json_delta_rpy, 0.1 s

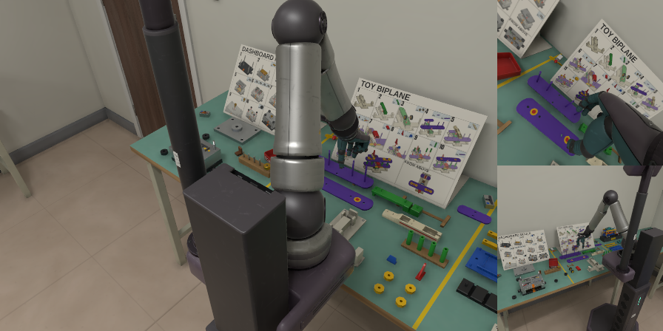R 496 149 150, -7 -1 -100, 99 12 -7, 55, tips 15 12 125, 24 82 126, 6 82 125, -10 40 66, -22 39 59. Base. Camera -383 -352 941, 53 57 -63, 69 -72 -8

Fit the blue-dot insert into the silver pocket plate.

{"arm": {"position": {"x": 8.6, "y": -27.5, "z": -0.1}, "rotation": {"roll": 0.1, "pitch": -0.5, "yaw": 1.2}}}
